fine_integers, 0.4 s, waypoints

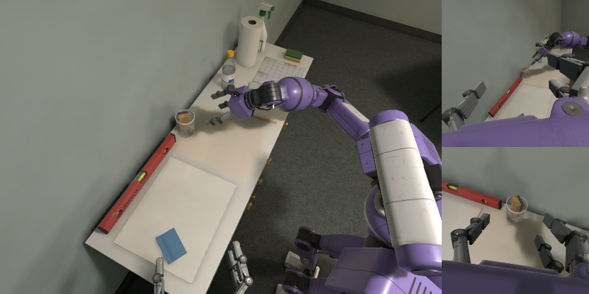R 711 -212 180, 76 12 -63, 14 -99 -2, 106. L 497 303 399, 59 -80 -10, -81 -58 -10, 128. Camera 439 384 920, 20 -52 -83, -90 -43 5
71051,-21181,18009,-27644,-1729,-13059,10592,49699,30302,39870,17294,-9917,16514,12800

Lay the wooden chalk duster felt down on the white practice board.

80849,-19660,9413,-29021,-99,-12043,10592,49675,30341,39870,17267,-9920,16521,12800
